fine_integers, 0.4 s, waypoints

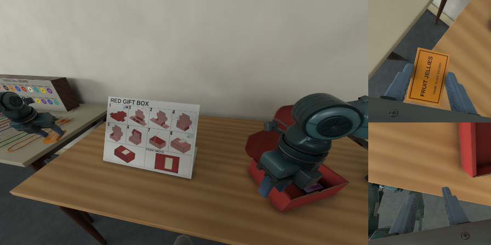R 293 -221 940, 0 0 -100, 26 -97 0, 39. L 576 595 902, 40 11 -91, 26 -97 0, 51. Base. Camera 119 0 1245, 85 -1 -53, -1 -100 0
29347,-22131,93974,-31133,-4147,-58,3924,57559,59546,90243,-29912,-3954,-6466,5095,0,0,0

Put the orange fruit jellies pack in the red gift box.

29321,-22146,93984,-31130,-4144,-65,3924,57571,59521,90268,-29909,-3957,-6459,4712,251,-3095,606
